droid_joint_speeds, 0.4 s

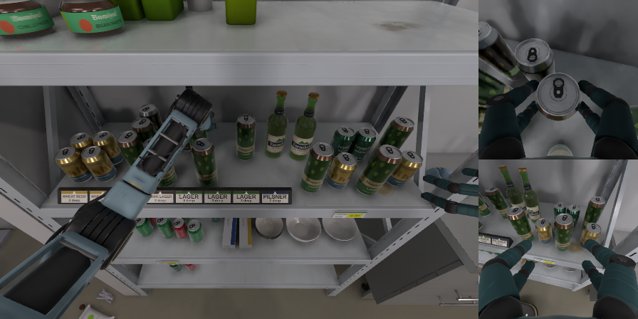R joints -8 22 57 137 68 -95 70, 396 -427 221, 83 18 -53, 20 -98 -1, 76, tips 19 -46 131, 19 46 131, -19 46 131, -19 -46 131. L joints 53 6 -34 74 1 -83 133, 701 140 146, 68 18 -71, 26 -97 0, 55, tips 19 36 131, 19 -36 131, -19 -37 131, -19 37 131. Torso joints 934. Base. Head 0 45. Camera 135 -2 556, 70 0 -71, 0 -100 0

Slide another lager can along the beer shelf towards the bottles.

[0.00, 0.00, 0.00, 0.00, 0.00, 0.00, 0.00, 0.32, 0.000, 0.000, 0.000, 0.000, 0.000, 0.000, 0.000, 0.000, 0.000, 0.000, 0.000, 0.000, 0.02, -0.01, 0.02, -0.01, 0.03, -0.03, -0.02, 0.66, 0.000, -0.026, -0.006, 0.000, 0.039, -0.014, 0.000, 0.037, -0.012, 0.000, -0.036, -0.011, 0.000, 0.000, 0.000, 0.000, 0.00, 0.00]
